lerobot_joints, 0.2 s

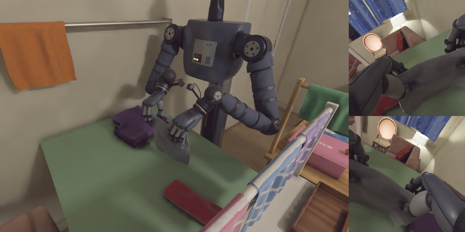R joints 19 17 -51 130 -9 -93 63, 439 -21 988, 20 22 -96, 98 -12 17, 21, tips 16 30 124, 21 66 126, 4 66 125, -12 62 122, -27 62 109. L joints 8 29 -25 133 18 -77 39, 455 118 988, 14 -26 -96, -98 12 -17, 10, tips 17 -38 123, 21 -63 125, 4 -63 125, -13 -59 122, -28 -60 109. Torso joints 789. Base. Camera 905 490 1441, -65 -55 -53, -66 75 3
{"right_j1.pos": 18.9, "right_j2.pos": 16.9, "right_j3.pos": -51.0, "right_j4.pos": 129.6, "right_j5.pos": -9.4, "right_j6.pos": -93.4, "right_j7.pos": 63.4, "right_grip.pos": 22, "right_thumb_x.pos": 16.3, "right_thumb_y.pos": 29.8, "right_thumb_z.pos": 124.2, "right_index_x.pos": 20.5, "right_index_y.pos": 66.1, "right_index_z.pos": 125.8, "right_middle_x.pos": 4.0, "right_middle_y.pos": 65.9, "right_middle_z.pos": 125.1, "right_ring_x.pos": -12.3, "right_ring_y.pos": 61.7, "right_ring_z.pos": 121.9, "right_little_x.pos": -27.3, "right_little_y.pos": 62.1, "right_little_z.pos": 109.2, "left_j1.pos": 8.0, "left_j2.pos": 29.1, "left_j3.pos": -24.8, "left_j4.pos": 132.9, "left_j5.pos": 17.9, "left_j6.pos": -76.5, "left_j7.pos": 38.7, "left_grip.pos": 11, "left_thumb_x.pos": 16.9, "left_thumb_y.pos": -37.9, "left_thumb_z.pos": 122.6, "left_index_x.pos": 21.3, "left_index_y.pos": -63.4, "left_index_z.pos": 125.3, "left_middle_x.pos": 4.4, "left_middle_y.pos": -62.8, "left_middle_z.pos": 125.0, "left_ring_x.pos": -12.6, "left_ring_y.pos": -59.0, "left_ring_z.pos": 121.6, "left_little_x.pos": -27.5, "left_little_y.pos": -60.1, "left_little_z.pos": 109.0, "t1.pos": 788.6, "forward.pos": 0.0, "left.pos": 0.0, "turn_left.pos": 0.0}

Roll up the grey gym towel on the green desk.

{"right_j1.pos": 18.8, "right_j2.pos": 16.9, "right_j3.pos": -51.0, "right_j4.pos": 129.6, "right_j5.pos": -9.4, "right_j6.pos": -93.4, "right_j7.pos": 63.4, "right_grip.pos": 6, "right_thumb_x.pos": 15.7, "right_thumb_y.pos": 36.7, "right_thumb_z.pos": 122.6, "right_index_x.pos": 20.3, "right_index_y.pos": 60.6, "right_index_z.pos": 124.6, "right_middle_x.pos": 4.1, "right_middle_y.pos": 64.0, "right_middle_z.pos": 124.3, "right_ring_x.pos": -12.5, "right_ring_y.pos": 60.4, "right_ring_z.pos": 121.5, "right_little_x.pos": -27.3, "right_little_y.pos": 62.6, "right_little_z.pos": 109.2, "left_j1.pos": 7.9, "left_j2.pos": 29.1, "left_j3.pos": -24.8, "left_j4.pos": 132.9, "left_j5.pos": 17.8, "left_j6.pos": -76.5, "left_j7.pos": 38.7, "left_grip.pos": 1, "left_thumb_x.pos": 16.4, "left_thumb_y.pos": -48.7, "left_thumb_z.pos": 118.7, "left_index_x.pos": 20.6, "left_index_y.pos": -55.0, "left_index_z.pos": 123.0, "left_middle_x.pos": 4.6, "left_middle_y.pos": -58.2, "left_middle_z.pos": 123.1, "left_ring_x.pos": -12.5, "left_ring_y.pos": -58.4, "left_ring_z.pos": 121.6, "left_little_x.pos": -27.5, "left_little_y.pos": -60.7, "left_little_z.pos": 109.0, "t1.pos": 788.6, "forward.pos": 0.0, "left.pos": 0.0, "turn_left.pos": 0.0}
